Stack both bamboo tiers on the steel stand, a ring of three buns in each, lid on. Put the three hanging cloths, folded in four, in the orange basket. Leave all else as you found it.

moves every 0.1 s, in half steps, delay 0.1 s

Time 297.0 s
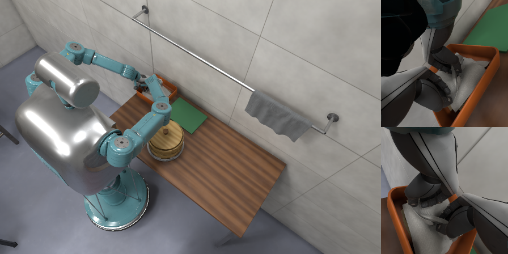C560 R470835500497600490526510596016t515531625i521562626m504563625e484762414 L452834505493600496421492440015t515468624i521438626m504438625e369755498

R497502488t500499500i500501500m500501500 L494498498498500500500t500502500i500498500m500498500
R497500486t500494500i500505500m500505500 L494496500t500504500i500496500m500496500
R495500486t500499500i500501500m500501500 L496494500t500502500
R495498484t500495500i500504500m500504500 L496492502
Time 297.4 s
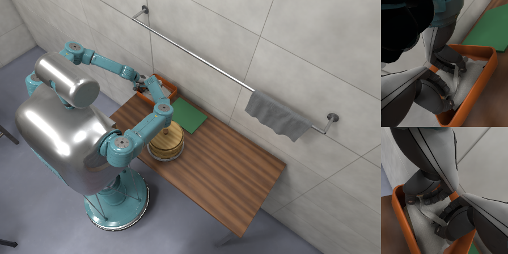C560 R469834498497599490527511596024t515527625i521566626m504566625e486762413 L452833504494600497420493440023t515472624i521434626m504434625e367755498

R493496482i500503500m500503500 L496490502
R493494482 L494486502
R493490482 L496482502m500499500
R495484484 L496478502
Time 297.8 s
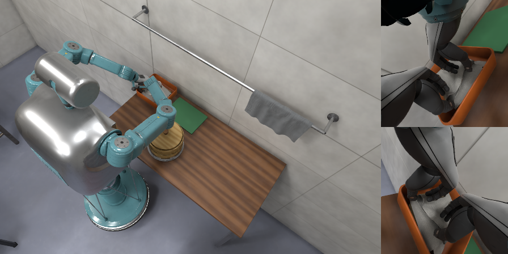C560 R469833494495599489527512596030t515524625i521569626m504569625e490762410 L451831504495600498420495440024t515473624i521433626m504434625e366754499

R495476488 L496472502t500502500i500499500m500498500
R496468492 L498468502m500499500
R498462496 L500466500t500502500i500498500m500498500
R498458500 L500466500t500502500i500498500
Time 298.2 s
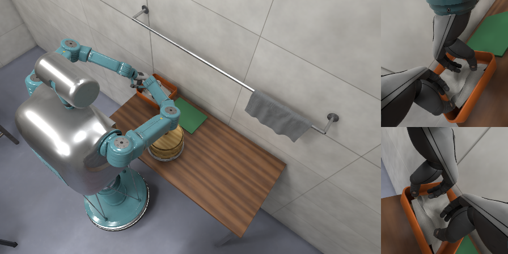C560 R468826492496600491525510596030t515524625i521569626m504569625e495759408 L450825504494600496420493440027t515474625i521432626m504432625e364751500

R500458504t500499500i500501500m500501500 L500466500i500498500m500498500
R500464506 L500470500t500502500i500498500
R500472506e502478508 L500476500
hold
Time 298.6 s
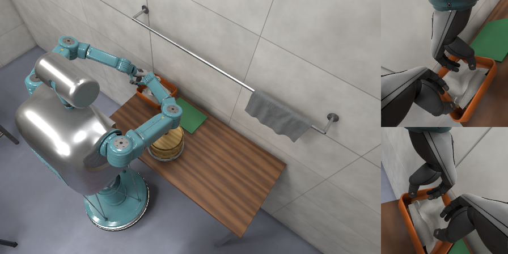C560 R468819493497600492525508596031t515524625i521570626m504570625e496756409 L450819504494600495420492440031t515476624i521430626m504430625e363748500

L500496498
R498500500
hold
L502500500
R502500502t500501500i500499500m500498500 L500500502e506490502
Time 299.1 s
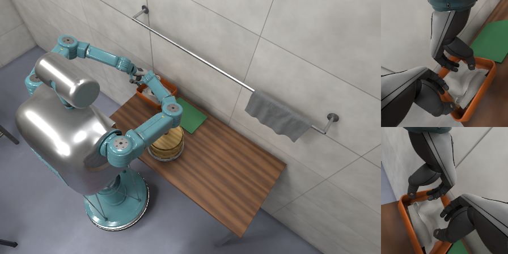C560 R468818493497600492525508597032t515524625i521570626m504570625e497755409 L450818504494600494420492440032t515477624i521430626m504430625e363748501

R504500502498504498500 L496498504e502490502
R508502502496504498500t500502500m500499500 L490498505
R510506499496504498500t501507498i500495499m500498499 L486496507
R510510499496506500500t500503500i500497500m500497500 L483496509
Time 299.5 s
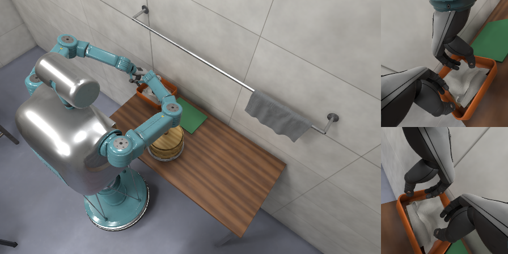C560 R470819493497599490527510596025t515528624i521567625m504568625e496755409 L448817505493600495421491440032t515477624i521430626m504430625e362746501

R512512501496506500500t500505500i500495500m500495500 L483494509
R512514503496506500500i500496500 L483494509
R512516503496508500500t500504500i500495500m500495500 L481494511
R512520505496508502500t500504500i500495500m500495500 L479494509
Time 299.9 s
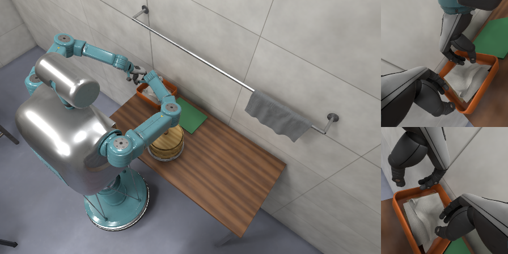C560 R472822494496599488532513594017t515531624i521563625m504563625e494756410 L444816507493600495421491440032t515477624i521430626m504430625e358746501

R512526505496510502500t500504500i500495500m500495500 L479494509
R510530505496510502500t500504500i500495500m500495500 L479494509
R510532505496510500500t500504500i500495500m500495500 L481494509
R506530506496508500500t500504500i500495500m500495500 L484494507
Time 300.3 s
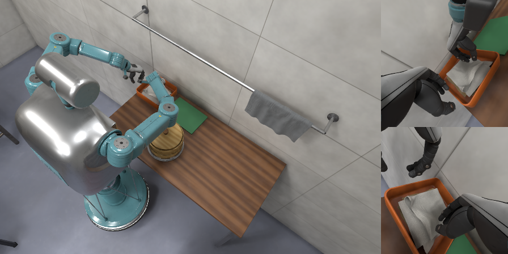C560 R474828495494599484539517591005t516536624i521556626m504556625e491759412 L439815509493600495421491440032t515477624i521430626m504430625e353745501

R504530504t500504500i500494500m500495500 L486494507
R502530504t500504500i500495500m500495500 L490494505
R504528504t500505500 L494496502
R500524502t500502499i500497499m500499499 L496498502
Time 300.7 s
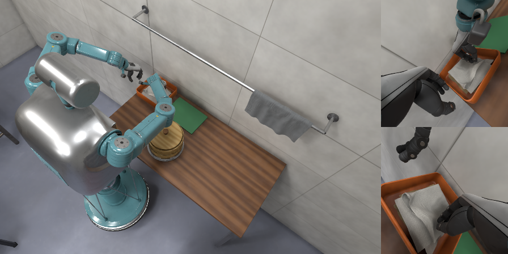C560 R475834495493598484540518590000t516540625i521552626m504551626e487762413 L438814510493600495421491440032t515477624i521430626m504430625e351744501

R500516500t500507498i499493498m500497499
R500510500t501514495i499488496m500495498 L498498500
Rt502520492i498485494m501493497
R500502500 L500500500
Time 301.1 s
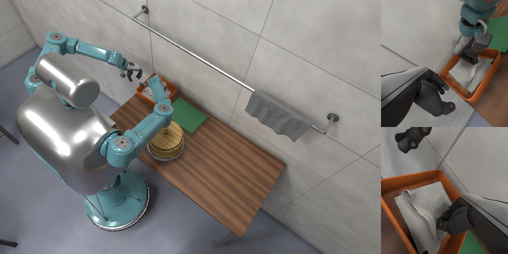C560 R475836496493598484539517590000t514542624i520549625m504548624e486763413 L437814510493600495421491440032t515477624i521430626m504430625e350744501

Ri499486494
hold
hold
Ri496488495
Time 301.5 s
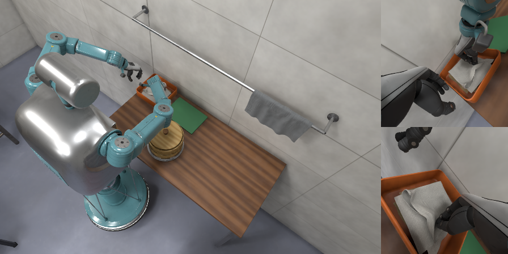C560 R475836496493598484539517590000t515543624i525546624m505548624e486763413 L437814510493600495421491440032t515477624i521430626m504430625e350744501

Ri495490495
hold
hold
Ri499490495m500494497
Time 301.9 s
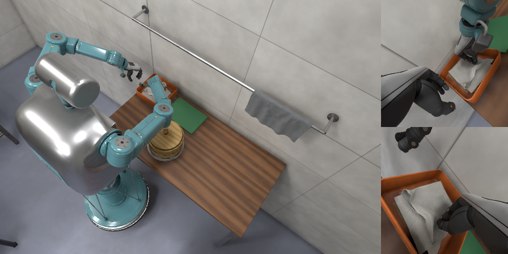C560 R475836495493598484539517590000t511542623i519545624m505549625e486763413 L437814510493600495421491440032t515477624i521430626m504430625e350744501

hold
Rt506519493
hold
hold
Rt507520492
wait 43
R502504504
R504506506
R505508510
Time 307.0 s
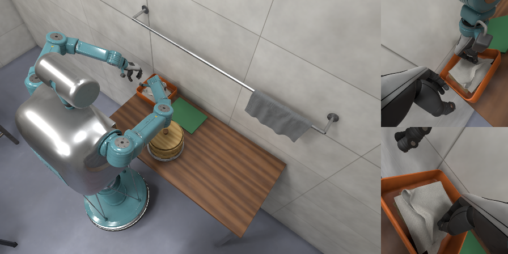C560 R475837496493598484539517590000t510541624i518544623m505549625e485763413 L437814510493600495421491440032t515477624i521430626m504430625e350744501

R507506514
R509504515
R511504517
R511504517
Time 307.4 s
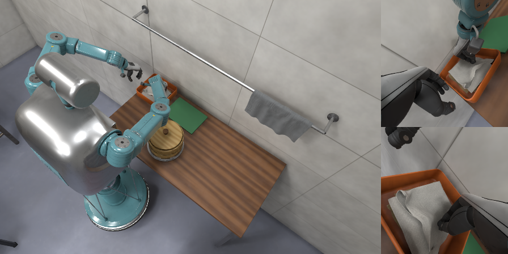C560 R477838499493598484539518590000t510541624i518544623m505549625e480764416 L437814510493600495421491440032t515477624i521430626m504430625e350744501

R509502519
R511500519
R509500515
R507500510e443488520
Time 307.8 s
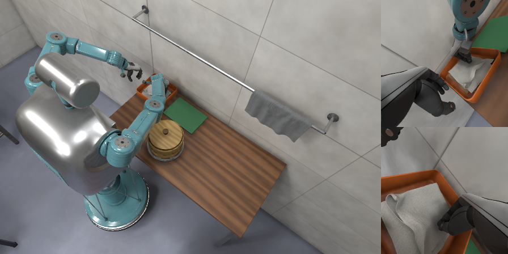C560 R479838503493598484539518590000t510541624i518544623m505549625e470762420 L437814510493600495421491440032t515477624i521430626m504430625e350744501

Re445488517
hold
hold
hold
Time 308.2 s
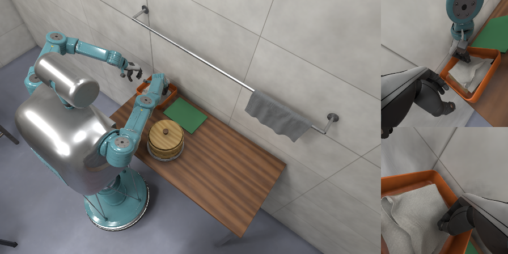C560 R480838503493598484539518590000t510541624i518544623m505549625e463761422 L437814510493600495421491440032t515477624i521430626m504430625e350744501

hold
hold
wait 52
R500490506504502500500e543504489
R498486498e587506475
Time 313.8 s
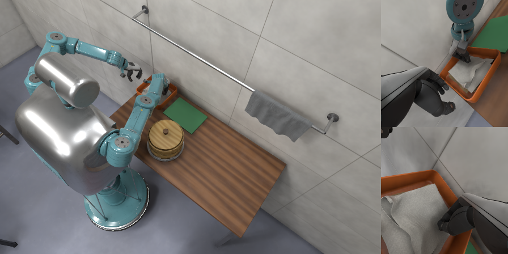C560 R480838504493599484540517590000t510541624i518544623m505549625e466761421 L437814510493600495421491440032t515477624i521430626m504430625e350744501

R495486484504502498500
R491486481506502498500
R487484481510502495500
R483488479510504495500
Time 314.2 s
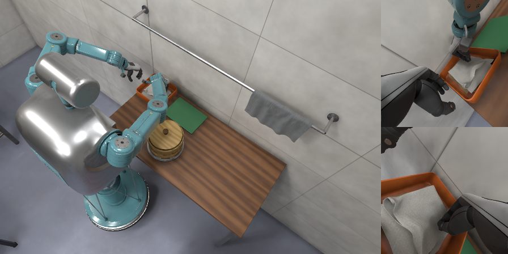C560 R478835501496599490542511590000t510541624i518544623m505549625e483761415 L437814510493600495421491440032t515477624i521430626m504430625e350744501

R485496479510502497500t505509497i503500500m500498499
R487500483508502498500t504502499i504505501m499501500
R489508487t504501499
R492516493t502501499i502504501
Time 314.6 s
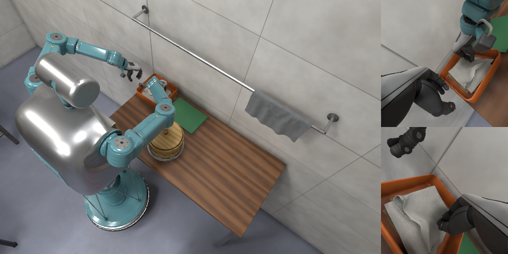C560 R476834497498600496544505590000t512541623i521546624m504550625e489762411 L437814510493600495421491440032t515477624i521430626m504430625e350744501

R496520496t502502499
R498516498
R502508500t503509497i500497498m501497499
Rt504516494i499492496m501494497
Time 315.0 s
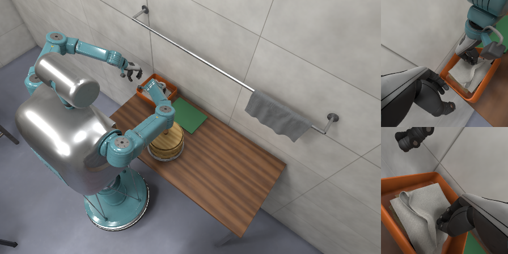C560 R475838497498600495544505590000t512541623i522546624m503550625e488764411 L437814510493600495421491440032t515477624i521430626m504430625e350744501

Rt504518493i498491495m501493497
Ri498493496
Rt504516494i497494497
hold
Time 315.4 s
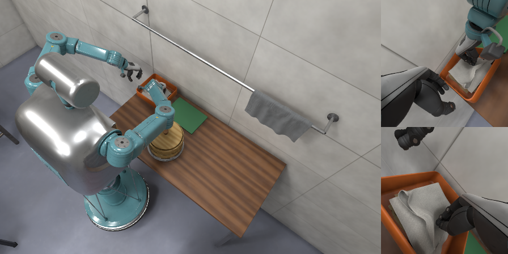C560 R475838497498600495544505590000t513545622i524543623m504550625e488764411 L437814510493600495421491440032t515477624i521430626m504430625e350744501

Rt504515494
Ri496492496
Rm501492496
R500502500
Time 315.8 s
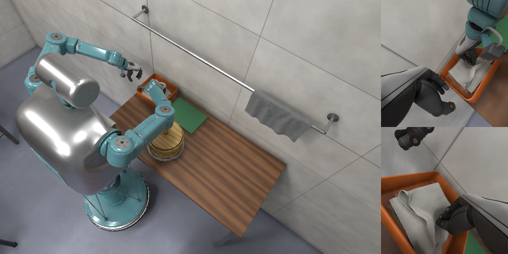C560 R475838497498600495544505590000t511546622i520545624m504551626e488764411 L437814510493600495421491440032t515477624i521430626m504430625e350744501

R500504500i500491495
R498506500i501491496
R500508500
R500508500
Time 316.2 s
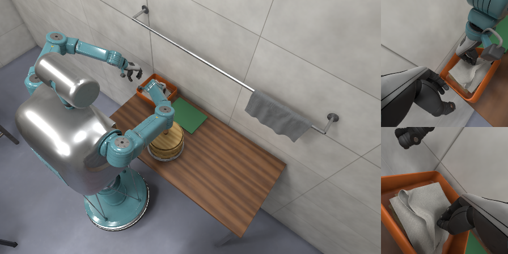C560 R475839497498600495544505590000t512547622i522544623m505552626e487764411 L437814510493600495421491440032t515477624i521430626m504430625e350744501

R500506500i497492496
R500506500
R500506500
R500500500
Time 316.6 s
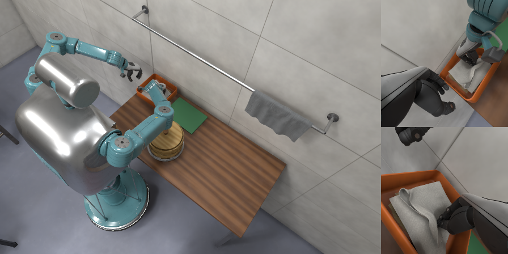C560 R475839497498600495544505590000t513547622i523543623m505551626e487765411 L437814510493600495421491440032t515477624i521430626m504430625e350744501

hold
hold
hold
hold
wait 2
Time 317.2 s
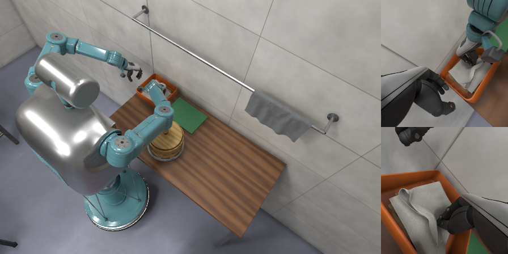C560 R475839497498600495544505590000t513547622i523543623m505551626e487764411 L437814510493600495421491440032t515477624i521430626m504430625e350744501

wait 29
R502502504
R504502508
R507502510
R507502510
R509502511
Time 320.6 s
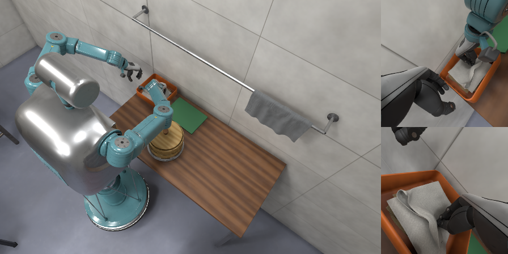C560 R476839499498600495544505590000t513547622i523543623m505551626e485764412 L437814510493600495421491440032t515477624i521430626m504430625e350744501

R509502511
R509502511
R509502511
R507502510
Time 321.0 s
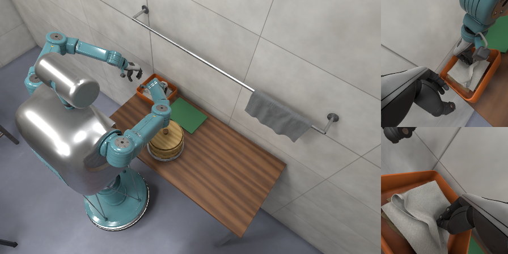C560 R478839501498600495544505590000t513547622i523543623m505551626e483764414 L437814510493600495421491440032t515477624i521430626m504430625e350744501

R504502508
hold
hold
hold
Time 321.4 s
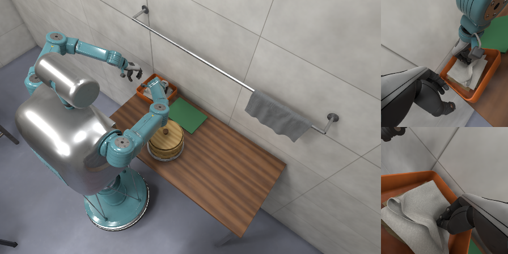C560 R479839502498600495544505590000t513547622i523543623m505551626e481764415 L437814510493600495421491440032t515477624i521430626m504430625e350744501

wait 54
R498502498
R496502494
R494502492
R491500491
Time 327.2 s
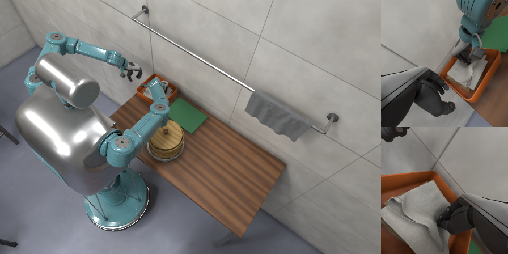C560 R478839501498600495544505590000t513547622i523543623m505551626e482764414 L437814510493600495421491440032t515477624i521430626m504430625e350744501

R491502489
R491502489
R491502491
R494500492
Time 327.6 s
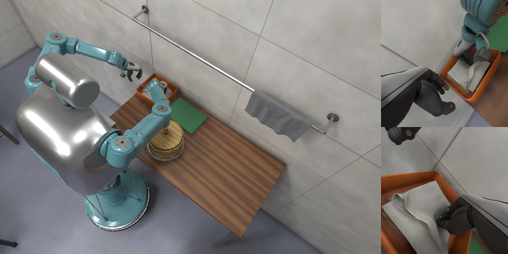C560 R476839499498600495544505590000t513547622i523543623m505551626e485765413 L437814510493600495421491440032t515477624i521430626m504430625e350744501

R496500494
hold
hold
R500502500
